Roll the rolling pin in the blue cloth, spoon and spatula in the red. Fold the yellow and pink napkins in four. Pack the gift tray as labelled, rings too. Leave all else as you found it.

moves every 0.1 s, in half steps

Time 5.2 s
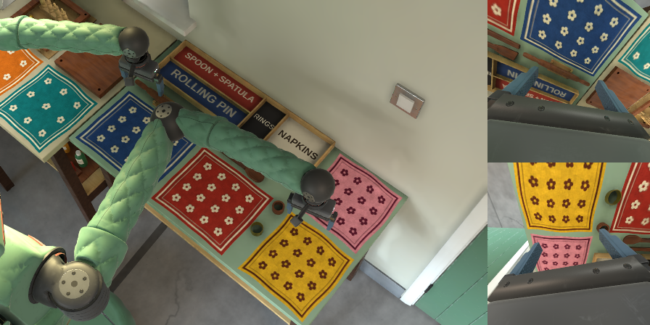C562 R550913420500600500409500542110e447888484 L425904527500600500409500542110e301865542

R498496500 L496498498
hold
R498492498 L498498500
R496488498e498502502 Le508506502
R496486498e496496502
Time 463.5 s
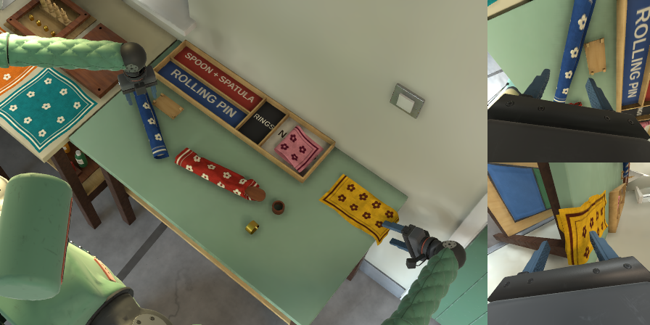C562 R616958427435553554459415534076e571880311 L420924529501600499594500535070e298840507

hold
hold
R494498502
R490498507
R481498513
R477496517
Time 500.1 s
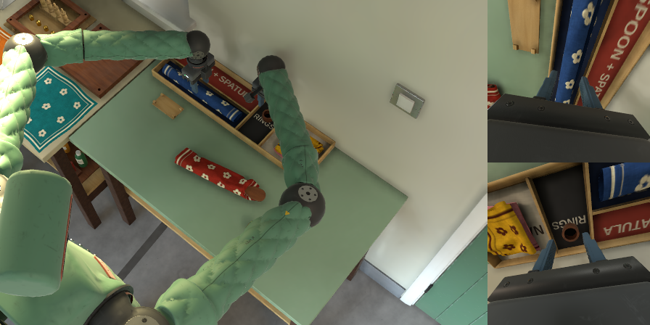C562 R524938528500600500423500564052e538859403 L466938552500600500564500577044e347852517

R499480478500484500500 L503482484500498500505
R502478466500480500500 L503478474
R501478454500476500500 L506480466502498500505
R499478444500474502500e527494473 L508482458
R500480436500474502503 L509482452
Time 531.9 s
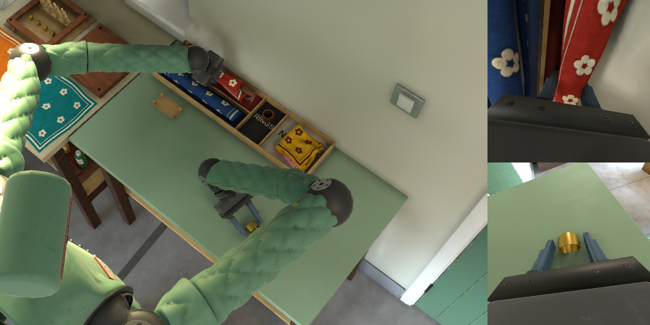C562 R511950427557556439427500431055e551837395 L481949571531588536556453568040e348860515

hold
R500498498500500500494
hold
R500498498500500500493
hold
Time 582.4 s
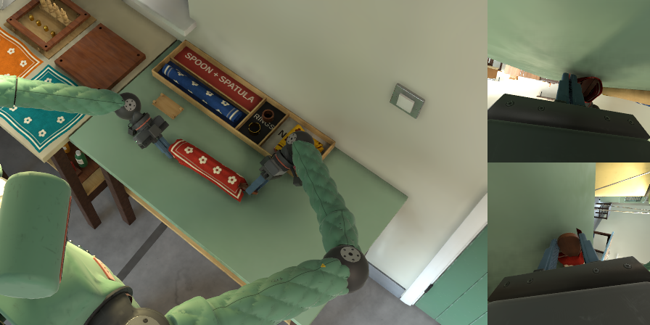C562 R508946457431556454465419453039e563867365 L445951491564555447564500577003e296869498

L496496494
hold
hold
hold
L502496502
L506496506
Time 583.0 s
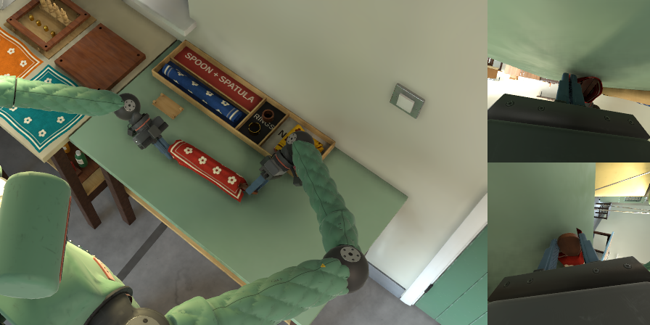C562 R508946457431556454466419453039e563867365 L444951491564555447564500577003e296869498

L511498511
L515498515
L515496517
L515496517
L513496513
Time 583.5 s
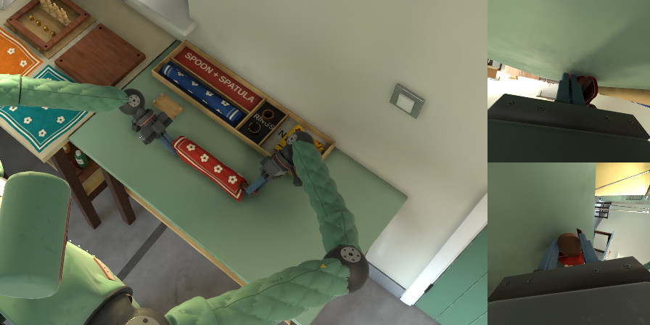C562 R508946457431556455465419454039e563867365 L448951496564555447564500577003e299870499

L510496509502500500510
hold
hold
R500496496500500500500
L500498498500500500514
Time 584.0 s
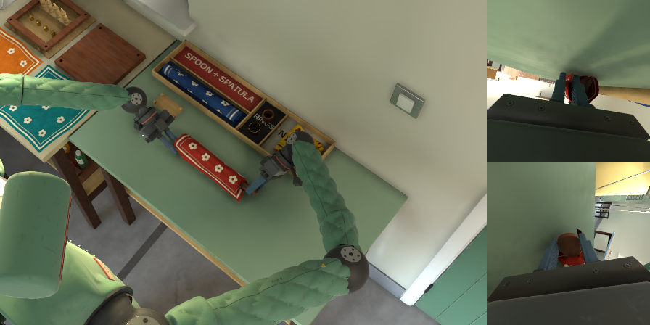C562 R508946457431556455464419454039e564867365 L449951497564556447564500577013e300871500

hold
L500496500500500500513
R500498498500500502500 L498496500
R500496498498500504500
R500494498498500506500
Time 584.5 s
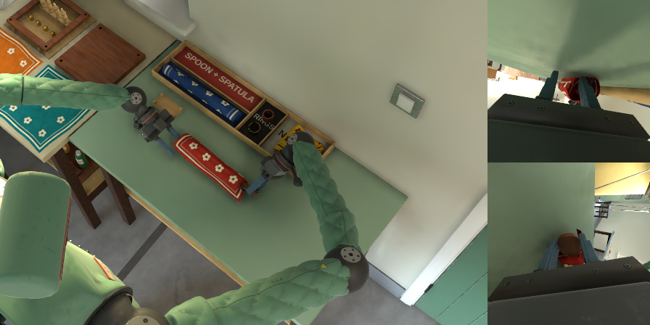C562 R508946457430555454465418455039e563867365 L449951497564555447564500577040e300871499

R500494498498498508500
R500494498498498508500
R500494498498500506500
R500496498498500506500
R500496496498500506500
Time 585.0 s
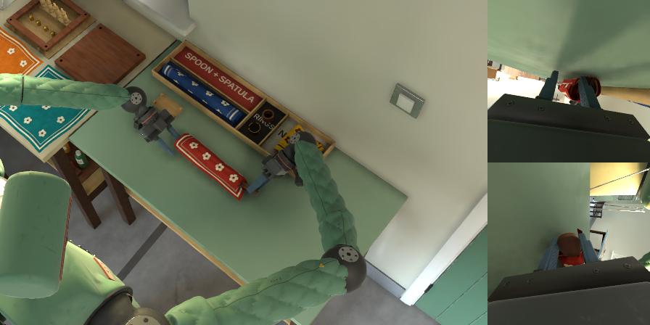C562 R508946457427550453470415457039e562869366 L449951497564555447564500577040e300871499

hold
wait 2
L500498498500500500497
L498498500500500500494
L498498502
L500498502500500500493
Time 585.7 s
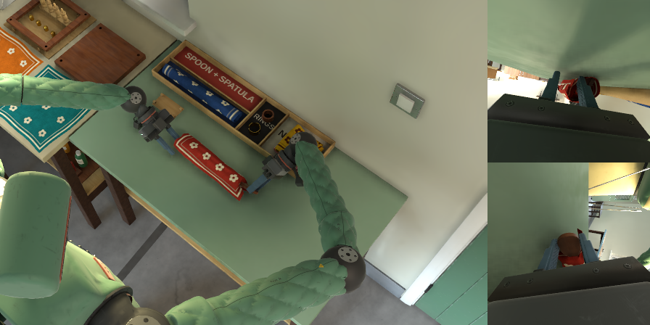C562 R508945457427549452471414457039e562869366 L449951498564555447564500577034e300871499

L502498500
L502498502502500500492
L504496502
L506496502500500500493
hold
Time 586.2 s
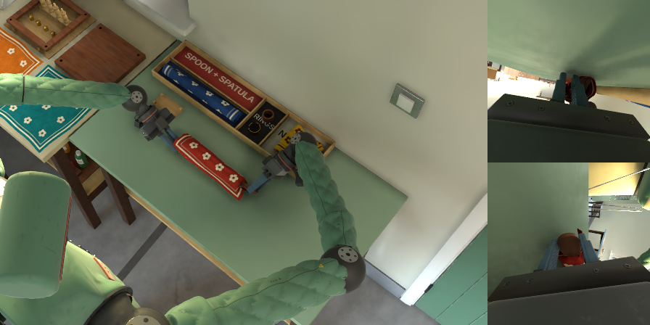C562 R508945457427549452471414457039e562869366 L449952499564555447564500577012e301871500

L502498500
L502498500500500500494
L500496498500500500494
L500496498500500500495
hold
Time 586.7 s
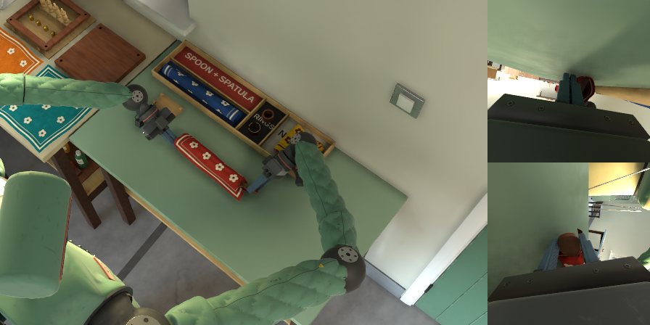C562 R508945457427549452471414457039e562869366 L450952500564555447564500577002e301872500

hold
hold
L498498494
L496498492
L493496490e506498504
L489496485
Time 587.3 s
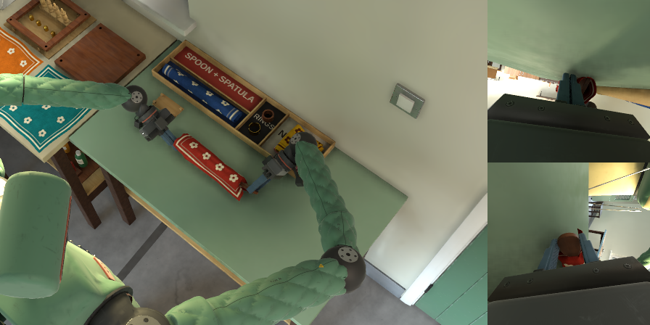C562 R508945457427549452471414457039e562870366 L449952498564555447564500577002e300871500

L487494481
L487496479
L485496479
L485496477
L485496477
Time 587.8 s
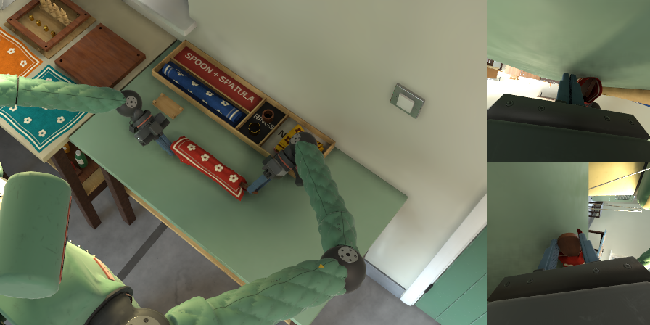C562 R508945457427549452471414457039e562870366 L445951493564555447564500577002e296869498

L485498479
L487498481
L489496483
L493496488
L494496492
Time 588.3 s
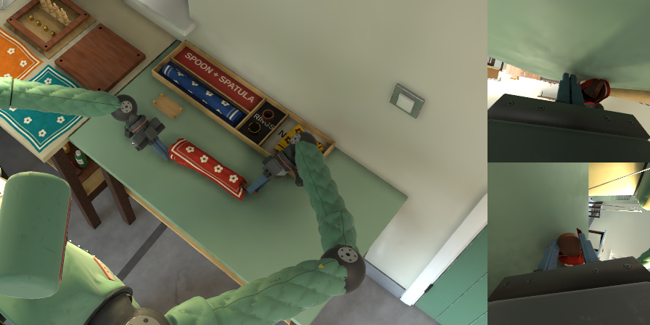C562 R508945457427549452471414457039e562870366 L442951489564555447564500577002e293868497

hold
hold
hold
R500498498500502502500 L500498496
R500496498500504502500 L498498494
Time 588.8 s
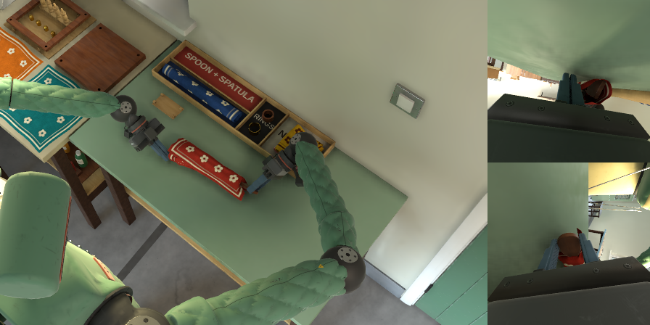C562 R508946457426548453471414458039e562870366 L441951489564555447564500577002e293868497

R500496498500506500500 L496496492
R500496498502508500500 L496496492
R500498498502508500500 L494498492
R500498500500508500500e496502506 L495498490
R500496500500510500500 L495496490
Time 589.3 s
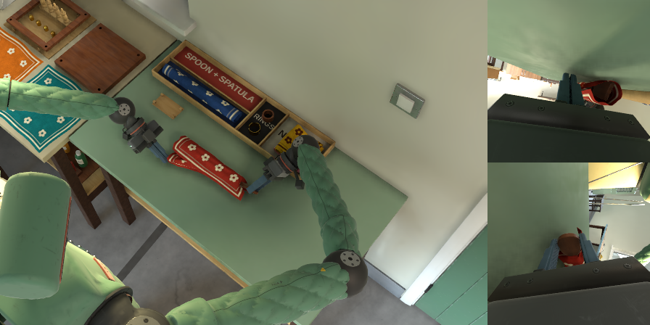C562 R508945457423548458468414460039e563870363 L440951487564555447564500577002e292868496

R500496500500510500500 L493496490
R500498498500510500500 L493496488
R502498498500510500500 L495496488
R502498498500510498500 L497498490
R502500500498510498500 L496498492
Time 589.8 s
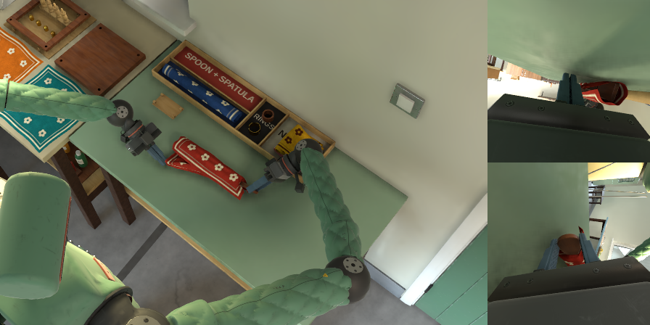C562 R508945457420548464466414461039e564871360 L439952485564555447564500577002e290867496

R502500500498508498500 L496496492
R500498498498508498500 L496496494
R500498498
hold
hold
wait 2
